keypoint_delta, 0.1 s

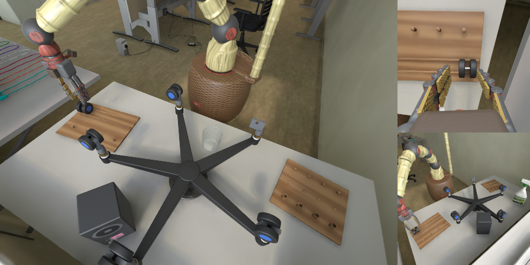R -522 563 638, 1 100 -1, -97 1 25, 59. Base. Camera 679, 4 78 63, 100 -6 0

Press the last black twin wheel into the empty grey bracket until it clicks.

R493517510498501499500500507 B500500500
